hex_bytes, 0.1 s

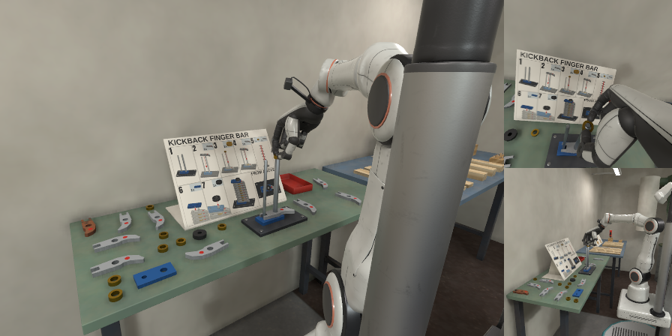R 85 231 834, -30 95 -12, -24 4 97, 10, tips 25 45 155, 25 88 156, 9 64 89, -15 61 79, -31 59 72. Base. Camera 451, 1 30 95, 100 -2 0

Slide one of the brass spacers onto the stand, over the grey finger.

7E3805861800800800FFF800800800800800800800800800800800800800800800800800800
